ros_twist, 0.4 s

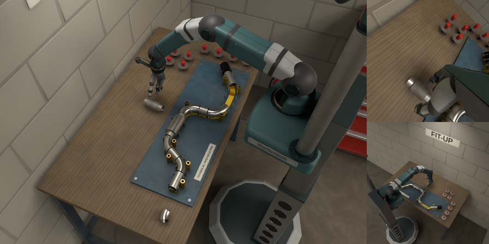R 666 45 955, -7 60 -80, 7 -80 -60, 36, tips 15 12 124, 15 82 125, 6 44 74. Base. Camera -69 853 2162, 34 -49 -80, -82 -57 0

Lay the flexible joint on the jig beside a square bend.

twist: {linear: {x: 0.002, y: 0.001, z: -0.020}, angular: {x: 0.00, y: 0.00, z: 0.00}}
gripper: {position: 0.037}
thumb: {thumb_x: 0.000, thumb_y: 0.000, thumb_z: 0.000}
index: {index_x: 0.000, index_y: 0.000, index_z: 0.000}
middle: {middle_x: 0.000, middle_y: 0.000, middle_z: 0.000}
cmd_vel: {linear: {x: 0.000, y: 0.000}, angular: {z: 0.000}}
